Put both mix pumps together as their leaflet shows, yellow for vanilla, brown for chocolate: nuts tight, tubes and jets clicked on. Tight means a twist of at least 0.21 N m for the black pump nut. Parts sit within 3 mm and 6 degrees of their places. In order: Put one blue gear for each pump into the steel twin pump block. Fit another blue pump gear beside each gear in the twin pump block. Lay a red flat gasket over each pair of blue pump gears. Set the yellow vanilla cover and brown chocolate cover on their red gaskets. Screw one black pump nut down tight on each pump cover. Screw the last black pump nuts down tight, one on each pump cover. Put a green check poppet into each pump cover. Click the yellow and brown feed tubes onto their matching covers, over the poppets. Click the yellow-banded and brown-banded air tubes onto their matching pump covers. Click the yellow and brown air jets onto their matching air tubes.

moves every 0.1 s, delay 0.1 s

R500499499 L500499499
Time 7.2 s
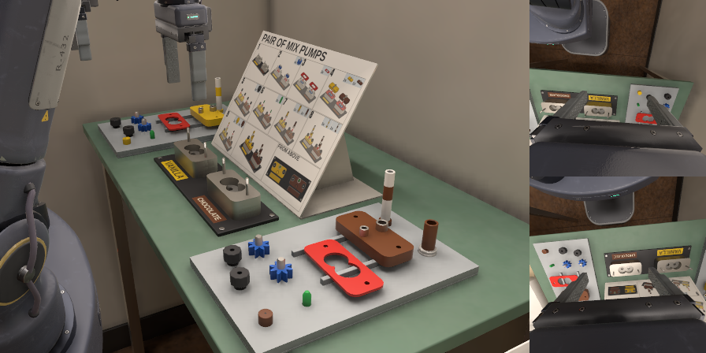C525 R469554444500600500455500589110e456489367 L410550500500600500455500589110e348490452

B501504500
B503515500
R499500500 L499500500 B507529500
B510543501
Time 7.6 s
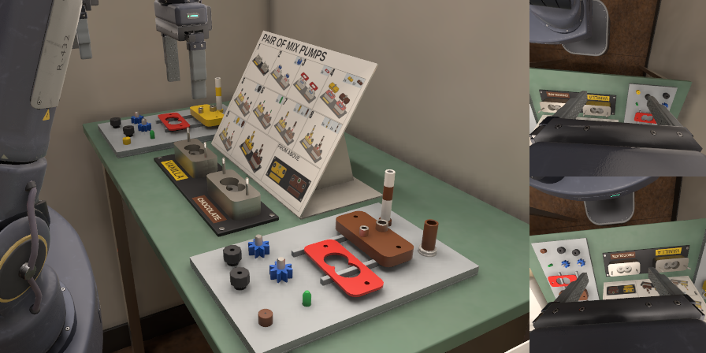C525 R468554447500600500455500589110e455489370 L409550503500600500455500589110e347490455

B512552501
B513558500
B513558500
B512554501
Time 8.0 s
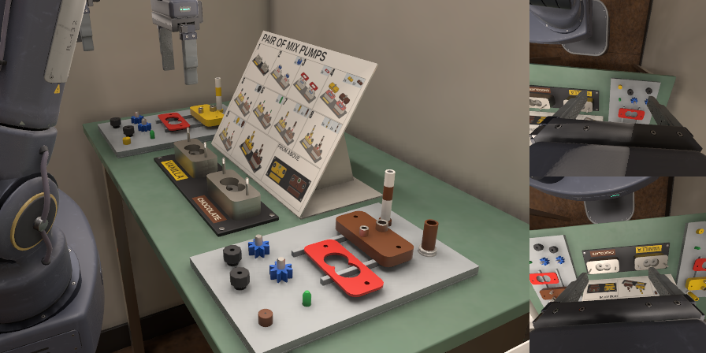C525 R462554471500600500455500589110e450489391 L403550527500600500455500589110e342490476

B510547501
B507535500
B504521500
R500499496
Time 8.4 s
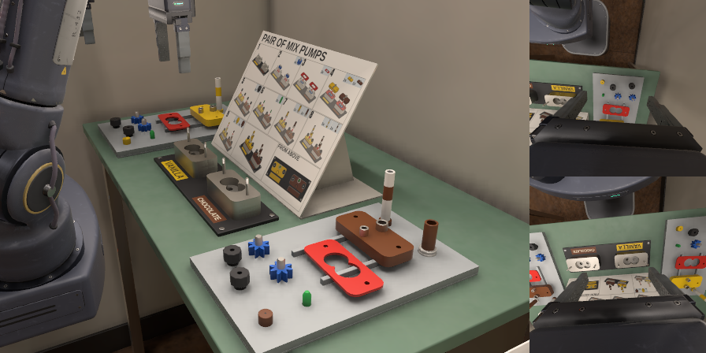C525 R457554489500600500454500589110e445489410 L398551545500600500454500589110e336490495

hold
hold
hold
hold
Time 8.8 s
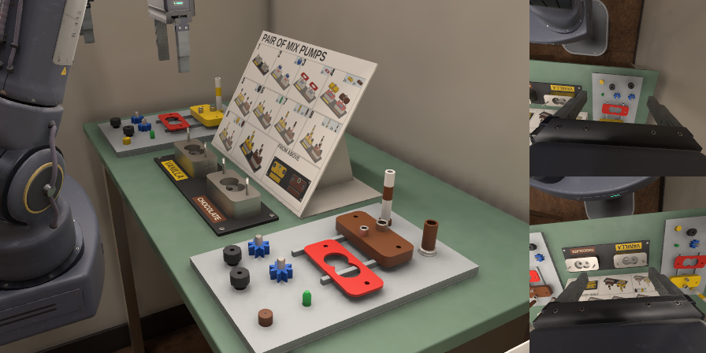C525 R457554489500600500454500589110e444489412 L398550545500600500454500589110e336490497

hold
hold
R502502493500497500460 L500502500500502500460
R506506487500493500460 L501505502500505500460
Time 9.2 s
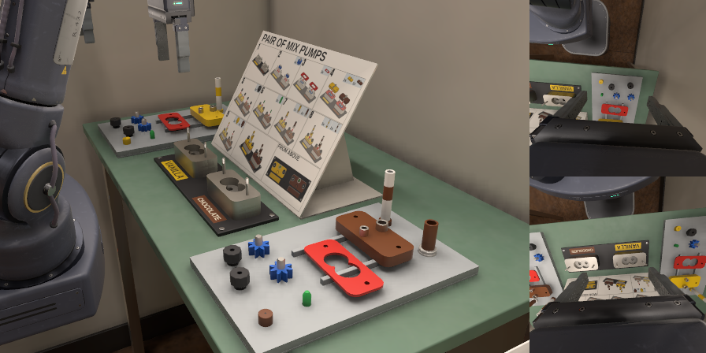C525 R457554489500600500454500589110e444489413 L398550545500600500455500589110e336490497

R512512477500487500460 L504510505500510500460
R517517467500482500500 L506515509500515500500
R522522460500478500460 L507521513500520500460
R524524457500475500460 L508525515501524500460
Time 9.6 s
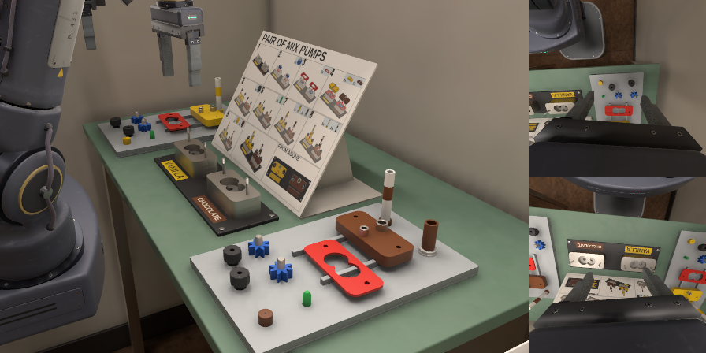C525 R462560479500600500436500577082e446488405 L400556548500600499470501596078e339490500

R524525454500473500460 L510529518501528499460
R523523455500474500460 L511529519501528499500
R524524455500474500500 L510530519500528500500
R524524456500475500500 L510530518500529500500
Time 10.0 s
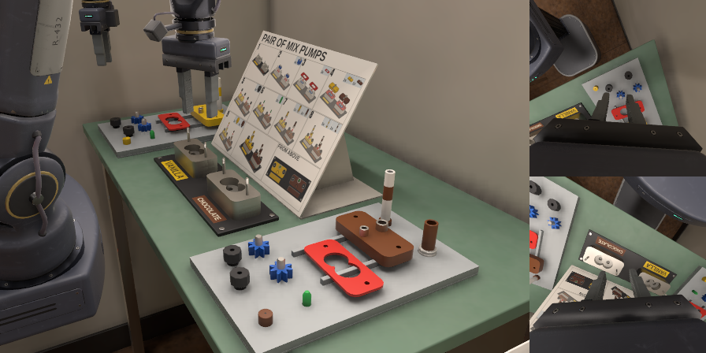C525 R473571460500600500412500547035e446488392 L405569557500600500511500599031e347488506

R524524456500474500500 L510530519501529499500
R524524455500474500500 L510530520501529499500
R523524456500474500500 L510530519501528500500
R524525454500473499500 L510531519501529500500
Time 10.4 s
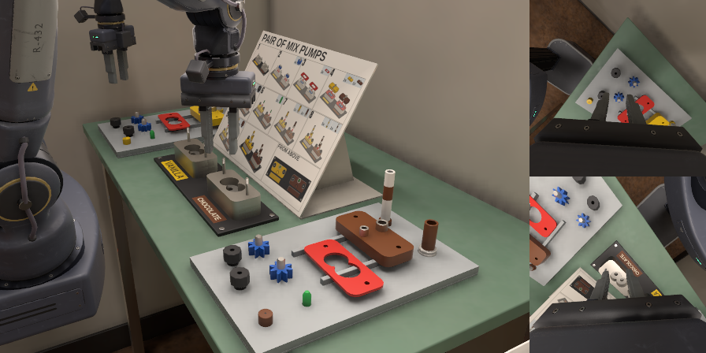C525 R483582441499600500401499511030e444488383 L409582565500600499551501586031e359488514

R524524455500474499500 L509529518501528499500
R523524456500474500500 L509528517500527499500
R521525460500476500500 L507524513500523500500
R518524466500479499500 L505520508501517500500
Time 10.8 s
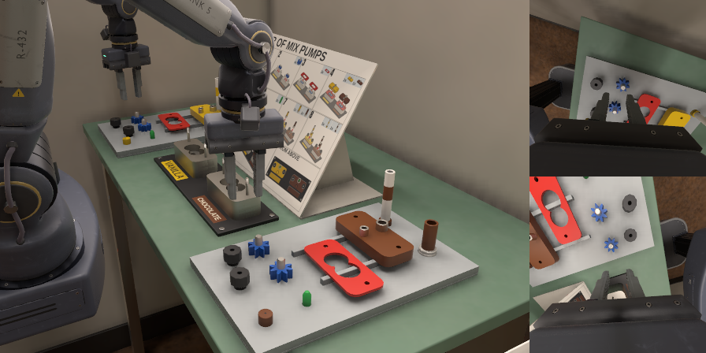C525 R493592422499600501404499474030e445489379 L414595573500600499580501560031e371490523

R511519477499484499500 L501514504501512499500
R505513489499490499500 L500508501500507499500
R501508496500495500500 L499503500500504500500
hold
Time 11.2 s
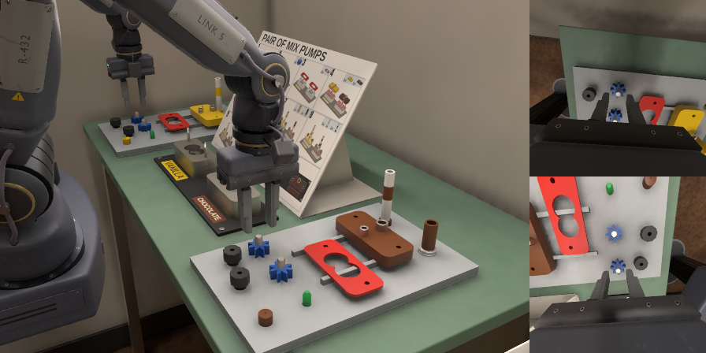C525 R497600414500600500411500455030e449491378 L415600574500600499589500546031e375493527

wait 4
R499499499
L499499499
hold
hold
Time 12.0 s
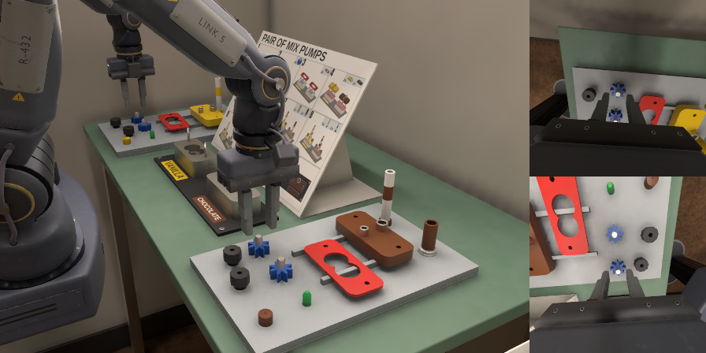C525 R497600414499600500411500454030e449491378 L415600574500600500589500545031e375493527

R499499500
hold
R499502500 L499503500
R498508500500500499500 L499508500
R498512500 L500513500
R499513500 L500515500
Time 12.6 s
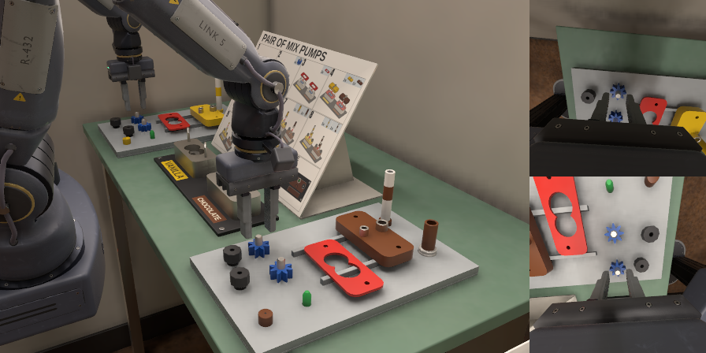C525 R497603414500600500411500454030e450492378 L415602574500600500589500545031e376493527

R500510499 L500511500
R499505499 L499505499
hold
L499499500
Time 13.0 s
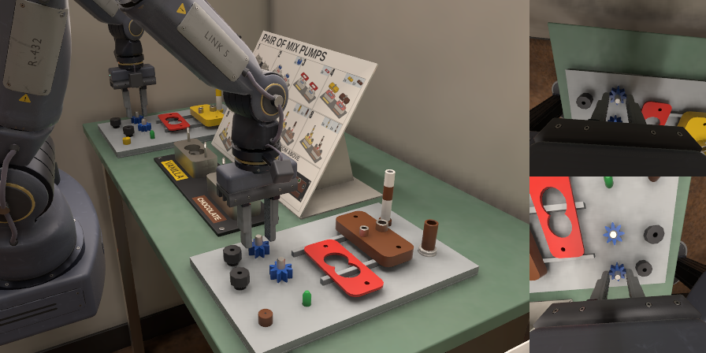C525 R497606414500600500411500454030e453493379 L415606574500600500589500545031e378495530

hold
R500499499500500500470 L499499500500499500470
L499499499
hold
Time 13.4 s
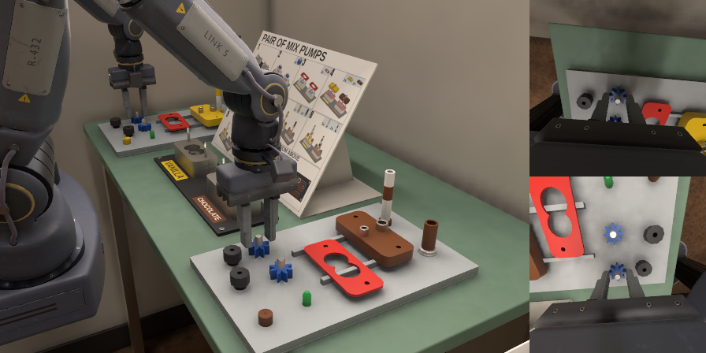C525 R497606414500600500411500454030e453493379 L415606575500600500589500546031e378495530

R499500500
hold
hold
hold
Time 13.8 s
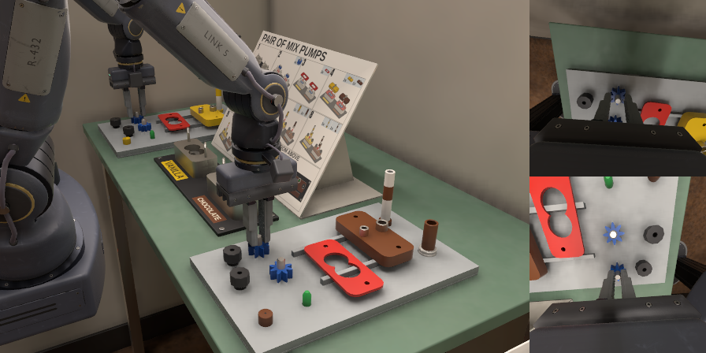C525 R497606414500600500411500454011e453493379 L415606574500600500589500546017e378495530

hold
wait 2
R499498499 L500497500
R499495499 L500491500
R500489499 L501483498
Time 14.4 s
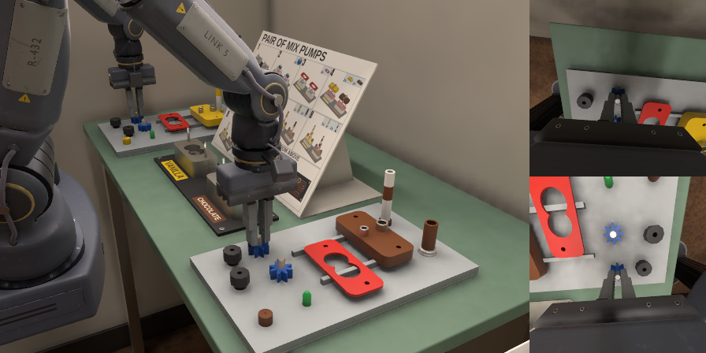C525 R497606414500600500411500454011e452493379 L415606574500600500589500546011e378495530

R500482500 L502476495
R498476503 L508474487
R496474508 L516476475
R495475516 L524482464
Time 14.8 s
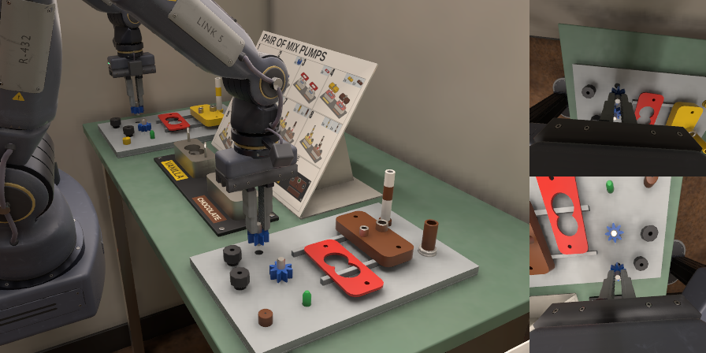C525 R496599415500600500411500454011e448491378 L416597572500600500589500546011e374492525

R492478525 L528487459
R490482532 L530490457500500500500
R489487536 L530491457
R488491538 L530491456
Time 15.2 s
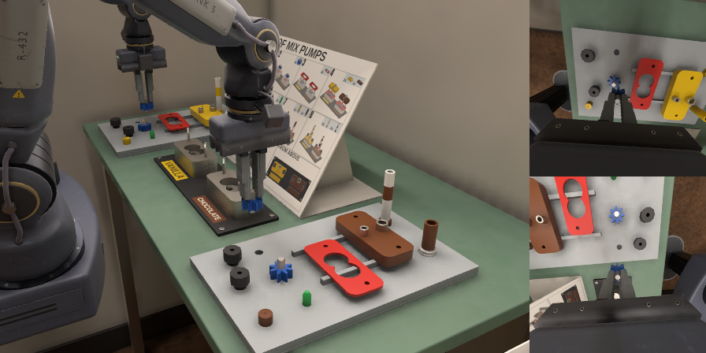C525 R494590425500600500411500454011e446490379 L427591556500600500589500546011e372489520

R488494537500500500500 L529491457
R487496538 L530490456
R487496539 L530490456
R488498538 L530492457
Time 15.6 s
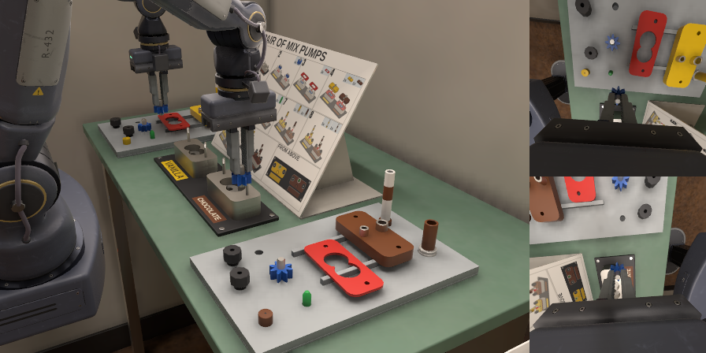C525 R489587441500600500411500454011e450490385 L440588537500600500589500546011e376489518

R489501537 L530495457
R489506534 L529500457
R490511528 L528506459
R493516521 L523514466500500499500
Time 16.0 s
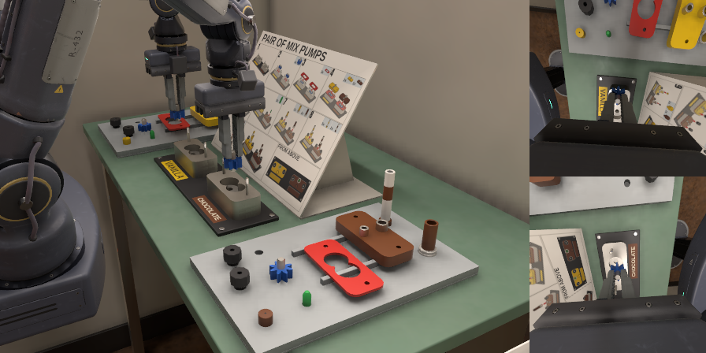C525 R485588457500600499411500454011e456492395 L453586519500600500589500546011e384489516

R496519511 L515522477
R497517504 L507524488
R498511501 L502519495
R499506500 L499512499
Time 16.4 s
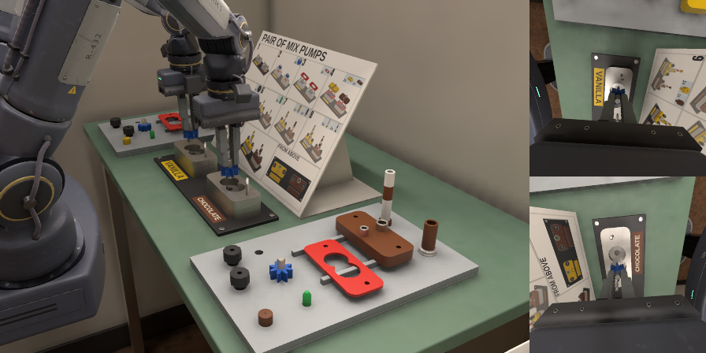C525 R483595463500600500411500454011e460495401 L460594508500600500589500546011e395491514

L499504500
hold
hold
R499500499 L500500499
R499501499 L500501499
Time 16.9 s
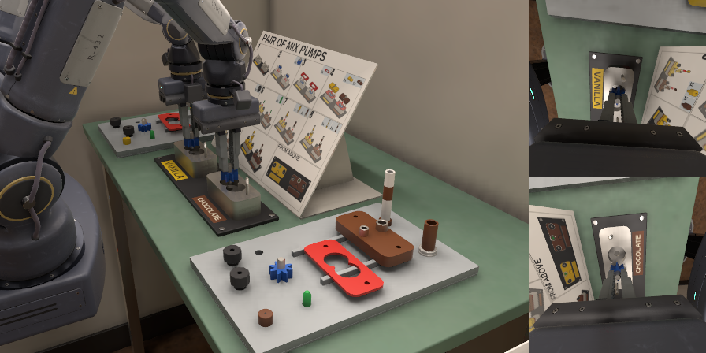C525 R483597463500600500411500454011e461495402 L460597508500600500589499546011e397492514

R499503499 L499502499500499500500
R499504500 L499503499
R499505500 L499504499
R499504499 L499504500
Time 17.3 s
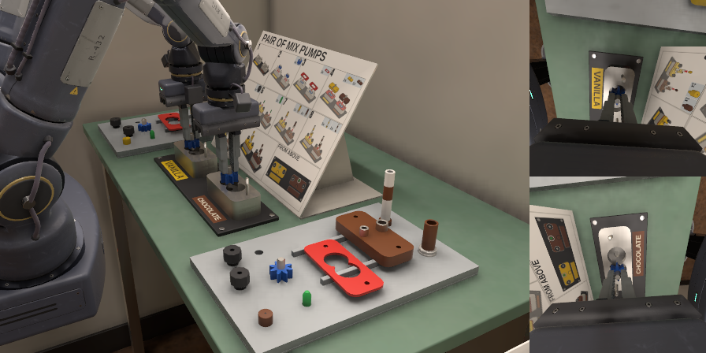C525 R483598463500600500411500454011e461495403 L460598508500600500588499547011e398492514

R499499499 L499498500
hold
R499499500
hold
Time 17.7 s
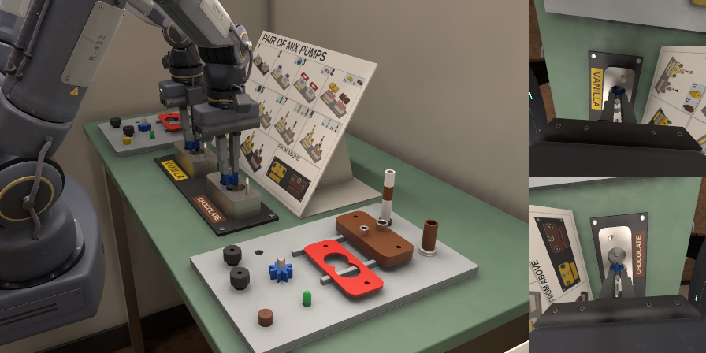C525 R483598463500600500411500454011e461495403 L460599508500600500588500547011e398492514

hold
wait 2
R499499499 L499501499500501500500
R499498499 L498502499500502500500
hold
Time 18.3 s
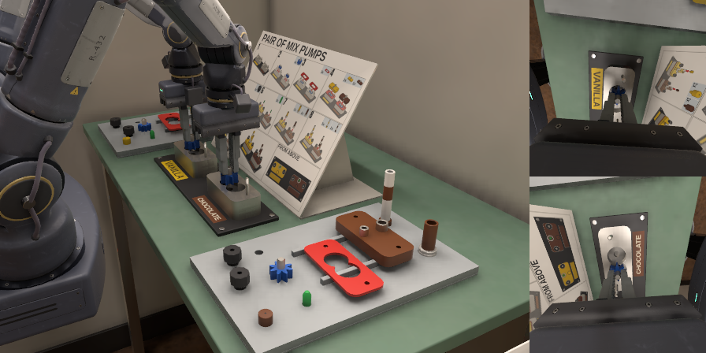C525 R483598463500600500411500454011e461495403 L460599508500600500589500546011e398492514

R499500499
R499501499
R499502499
R499502500 L500501500
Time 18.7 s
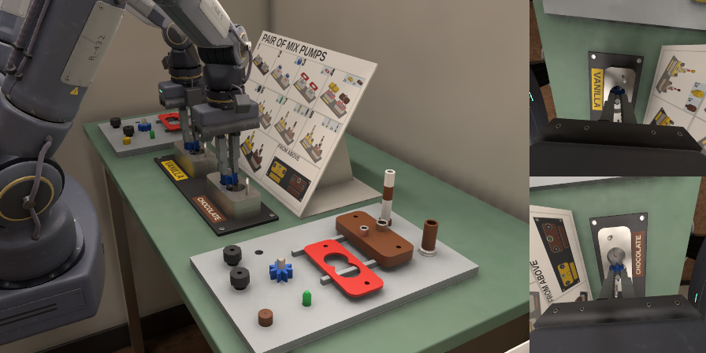C525 R483599463500600500411500454011e461495403 L460599508500600500589500545011e398492514

R499502500 L500502500
R499502500 L499503500
R499502499 L499503499
R499503499 L499504499
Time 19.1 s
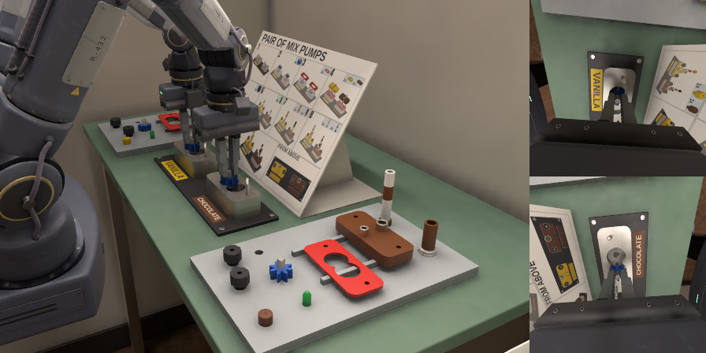C525 R483600463500600500411500454011e461496403 L460600508500600500589500545011e399492515

R500504500 L499504500
R500505500 L499505500
R499504500 L499504500
R499502499 L499502499
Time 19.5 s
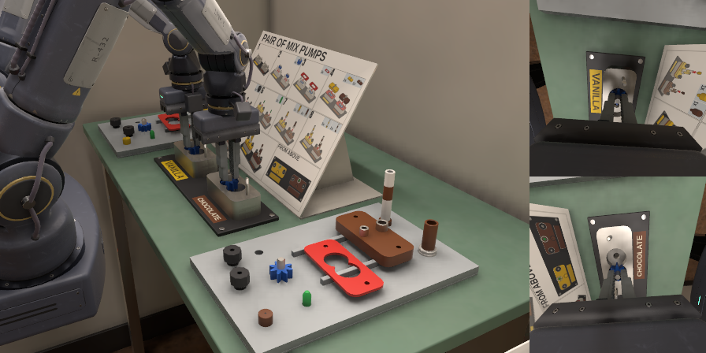C525 R483602463500600500411500454011e462496404 L460603508500600500589500545011e400493515

hold
hold
R500500500500500500519 L499500500500500500519
hold
hold
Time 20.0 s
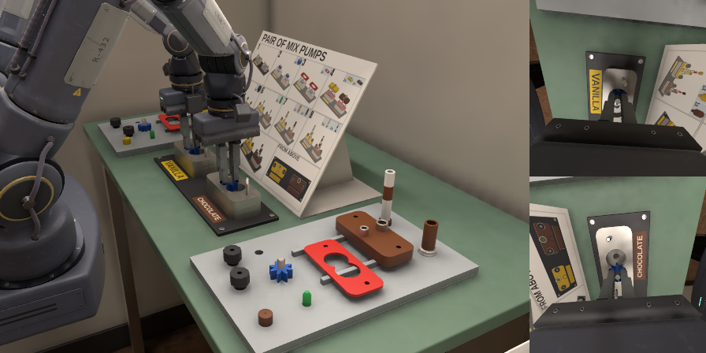C525 R483602463500600500411500454011e463497404 L460603508500600500589500546011e400493515

hold
hold
hold
R499499499
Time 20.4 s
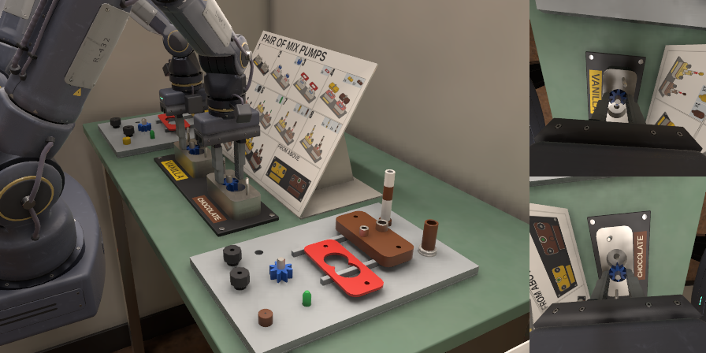C525 R483603463500600500411500454030e463497404 L460603508500600500589500546030e401493515

R499495499 L500495499
R499489499 L499490499
R501481494 L497482503
R503476487 L493475508
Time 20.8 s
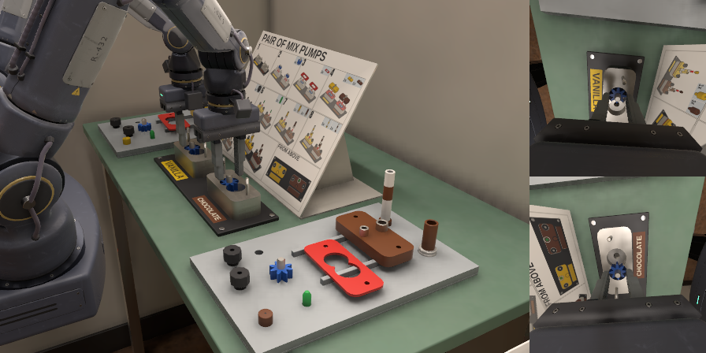C525 R483600463500600500411500454030e462496403 L460600508500600500589500545030e399493515

R508478475 L485476518
R512484463 L477481528
R516492454 L472489535
R517498450 L469495539
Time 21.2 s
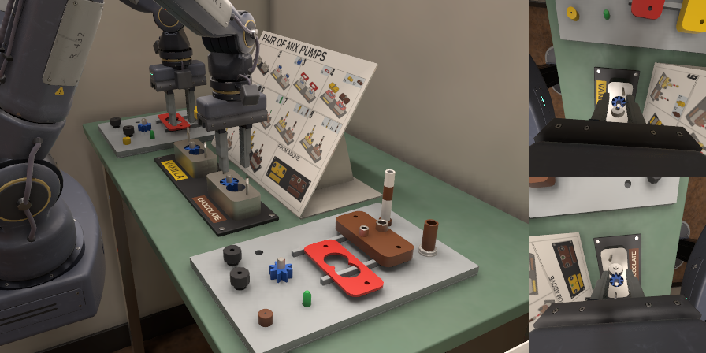C525 R487592451500600500411500454030e456493393 L453591517501600500589499546030e389490516

R517503450 L468501541
R517505450 L468503541
R517505451 L469503540
R517505451 L468504539
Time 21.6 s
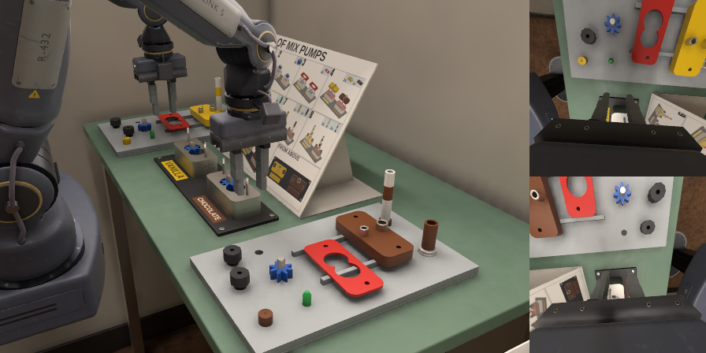C525 R494593430500600500411500454030e451491382 L440592535501600500589500546030e378489519

R517506450 L468505540
R516506451 L469505539
R516507454 L472509536
R513508461 L477514528
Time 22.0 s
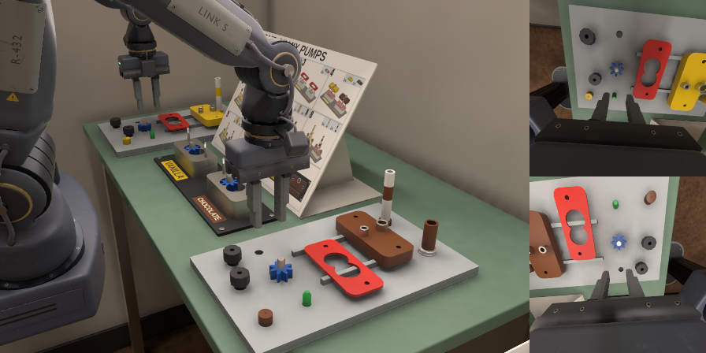C525 R501596409500600500411500454030e447491376 L428594552501600500589500545030e372489520

R509510473 L485515518
R504510486 L492512509
R501506495 L497507503
L499503500
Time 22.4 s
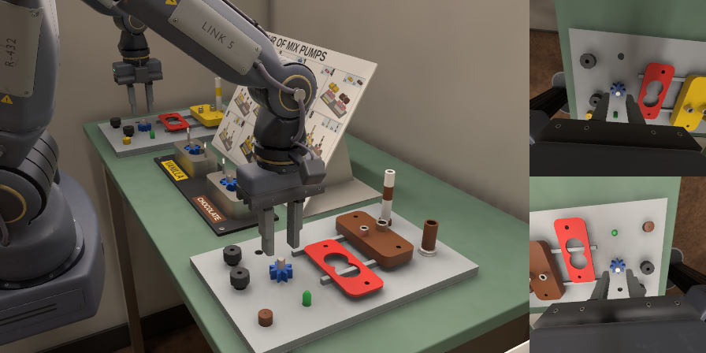C525 R505600399500600500411500454030e448492375 L422600559500600500589500545030e373491523

R499500500
R499500500
hold
R499504500 L500504500
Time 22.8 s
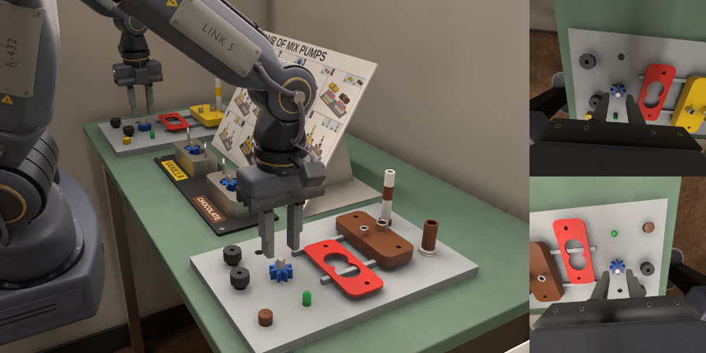C525 R505600399500600500411500454030e449492375 L423600559500600500589500546030e374491524

R499510500 L500510500
R500514500 L500513500
R500513500 L499513499
R499509499 L499509499
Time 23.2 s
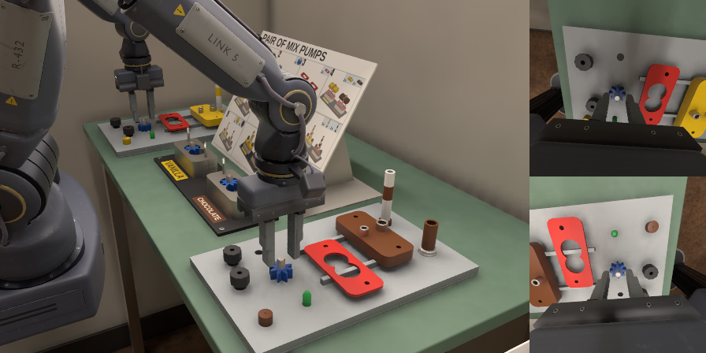C525 R505605399500600500411500454030e451493375 L423605559500600500589500546030e376492525

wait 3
R499499500500500500470 L499500499500500500470
hold
hold
L499499500
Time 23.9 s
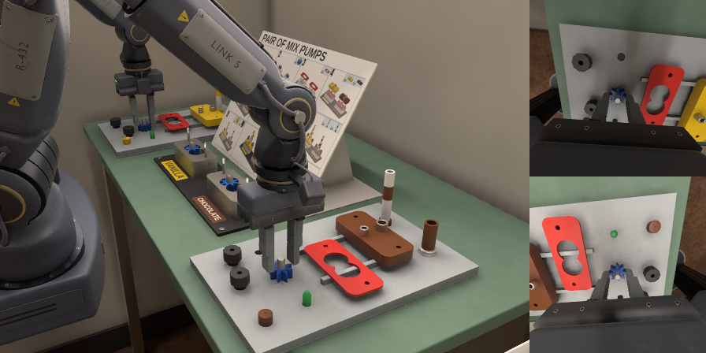C525 R505606399500600500411500454030e453494376 L423607559500600500589500546030e377493526

hold
hold
hold
hold
R499498499 L499497499
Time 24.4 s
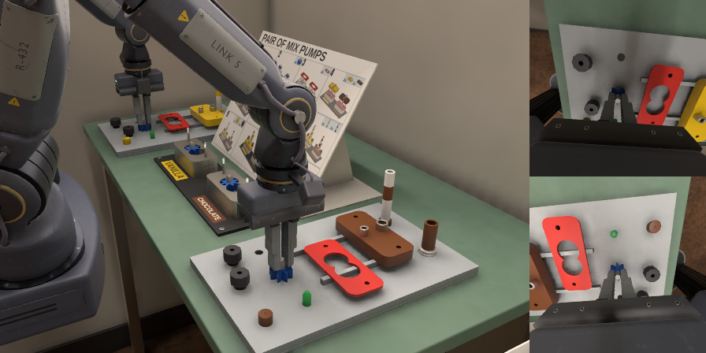C525 R505606399500600500411500454011e453494376 L423606559500600500589500546011e377493526

R499493499 L499492499
R499486500 L500485499
R499478503500501500500 L502475497500499500500
R496475509500503500500 L507471490500497500500
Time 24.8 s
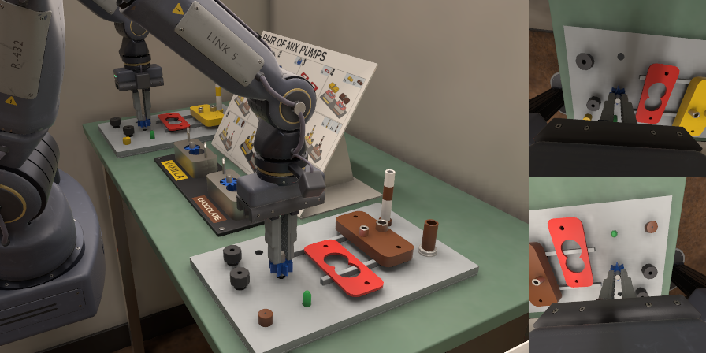C525 R505602399500600500411500455011e451493375 L423602558500600500589500546011e376492525

R492476520500505500500 L515473478500494500500
R489479531500506500500 L523479468500493500500
R486483540500507500500 L529485460500493500500
R484488544501508500500 L530490458499493500500
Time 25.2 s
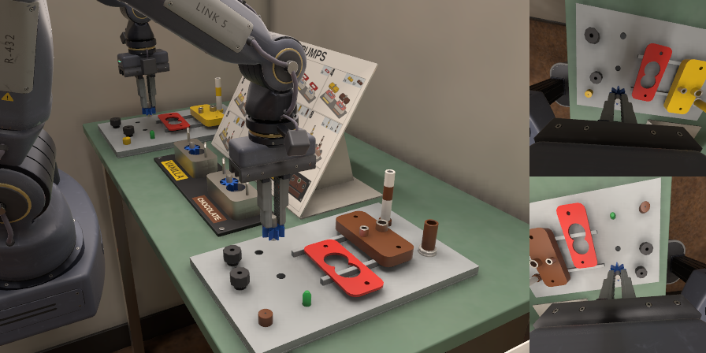C525 R502593409500600499408500461011e446491376 L430592548500600501585500553011e372489520

R483489546501508500500 L531493457499492500500
R483489546500508501500 L531494456500492500500
R484490545500508501500 L530494457500493500500
R483491546501508500500 L531494456500493500500
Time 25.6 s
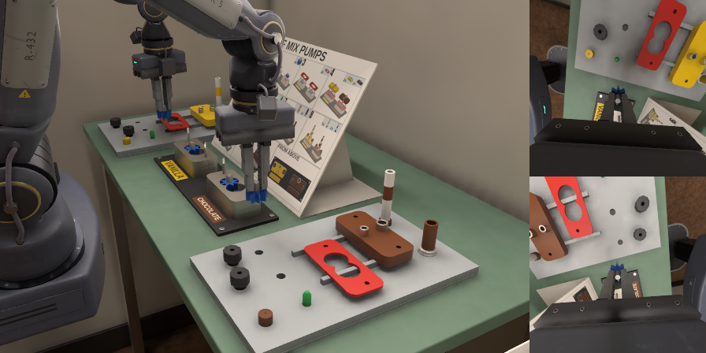C525 R495588429500600499404500473011e447490380 L443589530500600501578500562011e377489518

R483494546501508500500 L531495457499492499500
R484498545500508500500 L531497457499492499500e528501489
R485506541500507500500 L530502459500493500500
R488513533501506500500 L526508463500493500500
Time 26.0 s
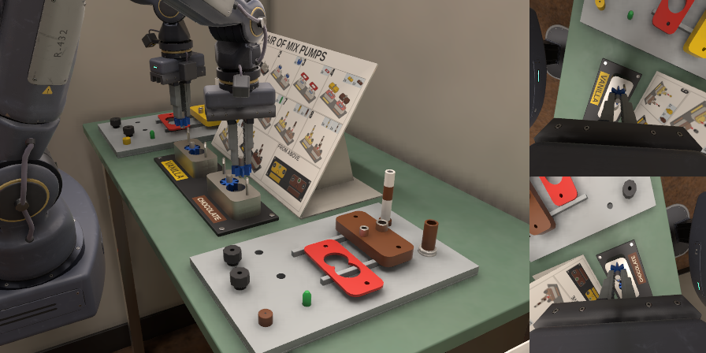C525 R489587448500600499401500484011e452491388 L457588511500600500571500570011e387489515

R492520522501506500500 L518517473500494499500
R495522512501505500500 L510521484500496499500
R496519505 L503519494
R498512501 L500512498499499500500
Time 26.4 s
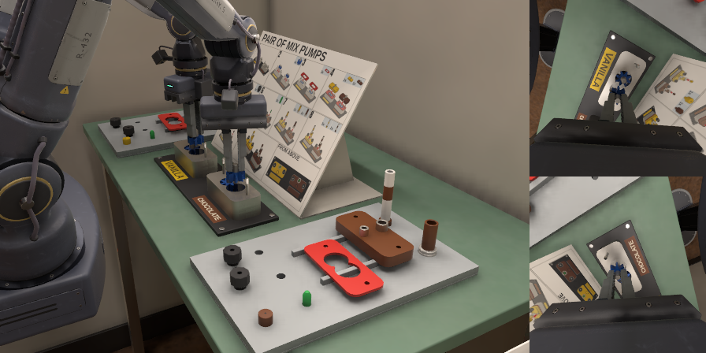C525 R486595457499600500400500492011e458493397 L464595501500600500565500576011e399491511

L499506500
L499501500
hold
hold
R499500499
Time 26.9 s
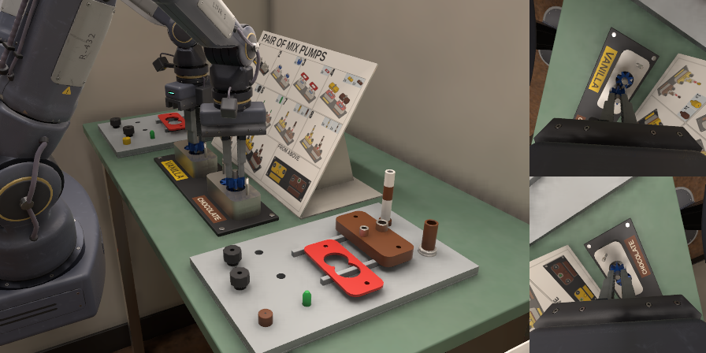C525 R486598457500600501400500492011e459494398 L464597501500600500565501576011e401492511

R499501499 L499501500
R500502500 L499503500501501500500
R500503500 L499504500
R499504500 L499504500
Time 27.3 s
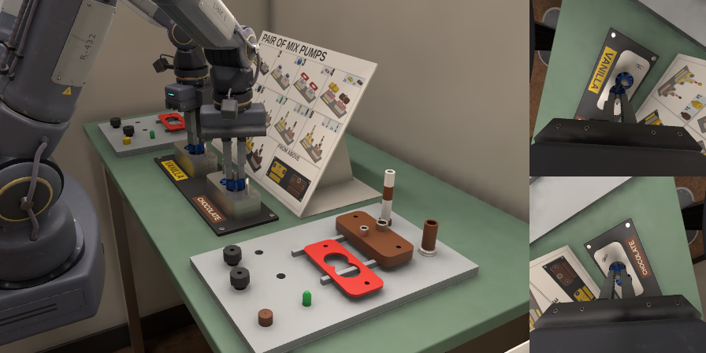C525 R486598457500600501400500492011e459494399 L464598501500600500566500575011e402492511

R499503499 L499503499
R499503499 L499503499
R499502500 L499502499
R499502500 L499503500
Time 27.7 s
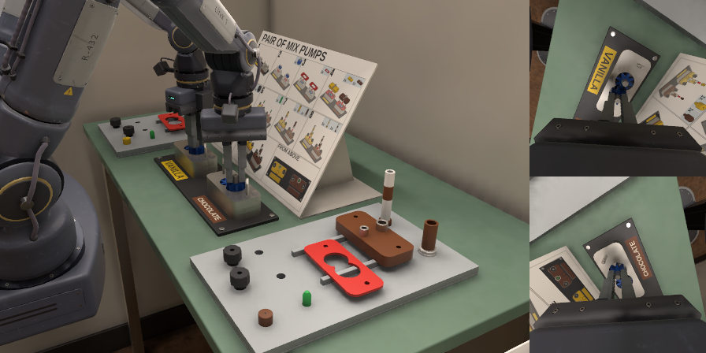C525 R486600457500600501400500492011e460495399 L464600501500600500566500575011e403493511

R499503500 L499504500
R499505499 L499505500
R499505500 L499505500
R499504500 L499503500
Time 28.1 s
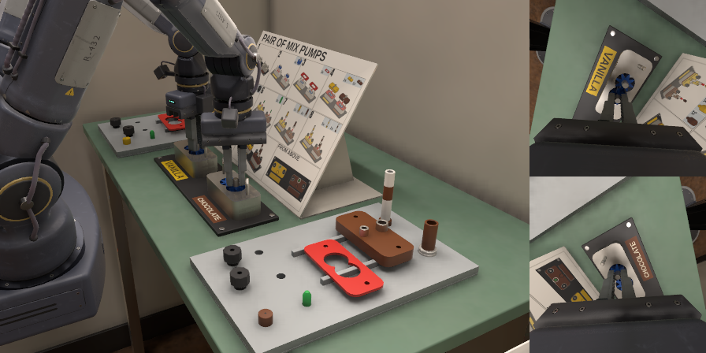C525 R486602457500600501400500492011e461495400 L464602501500600500566500575011e404493511

L499502499
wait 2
L499499500
hold
R499500500499500500540 L499499500500500499540
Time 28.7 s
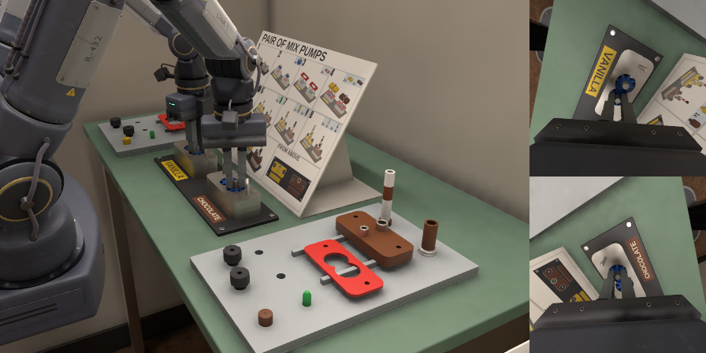C525 R486603457500600501400500492011e461495401 L464603501500600500566500575011e405494511

R499500500499500500540 L499499500500500500540
R499500499500500499540 L499499500500500500540
R499500499501500499540 L499500500500500500540
R499499500500500500540 L499499499500500500540
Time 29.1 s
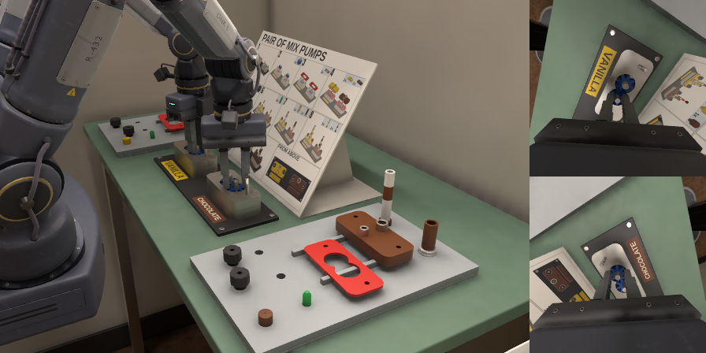C525 R486603457500600500400500492030e461496401 L463603501500600500566500575023e404493511

R499499500500500500535 L500499499500500500540
R499500500500500500500 L500499500500500500528
L499500500
hold
